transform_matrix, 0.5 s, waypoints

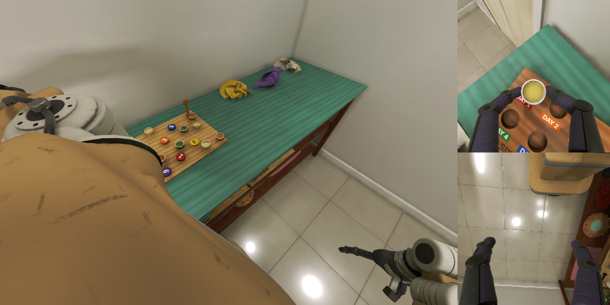R 407 -199 -23, 0 0 -100, 0 100 0, 126, tips 0 -74 146, 0 74 147. L -379 752 86, -35 31 -88, 66 75 0, 35, tips 0 26 146, 0 -26 146. Base. Head 48 51. Camera 66 60 598, 42 47 -78, 74 -67 0
right matrix: -1.000 0.000 -0.002 0.407 0.000 1.000 -0.001 -0.199 0.002 -0.001 -1.000 -0.023; gripper: 0.126; thumb: 0.000 -0.074 0.146; index: 0.000 0.074 0.147
left matrix: -0.666 0.658 -0.351 -0.379 0.582 0.753 0.306 0.752 0.466 0.000 -0.885 0.086; gripper: 0.035; thumb: 0.000 0.026 0.146; index: 0.000 -0.026 0.146
base: 0.000 0.000 0.000
head: 0.837 0.890

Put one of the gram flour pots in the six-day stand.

left matrix: -0.666 0.658 -0.350 -0.377 0.582 0.753 0.307 0.751 0.466 0.001 -0.885 0.085; gripper: 0.020; thumb: 0.000 0.017 0.143; index: 0.000 -0.012 0.143
head: 0.836 0.890
